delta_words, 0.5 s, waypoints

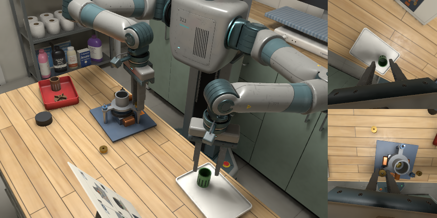R -53 677 887, 0 100 0, -53 0 85, 26. L 162 701 623, 0 100 1, -98 0 20, 52. Camera 777, 3 62 79, 100 -5 0

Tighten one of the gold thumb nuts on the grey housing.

R right 0 cw 74 close 26 L right 0 tipaway 0
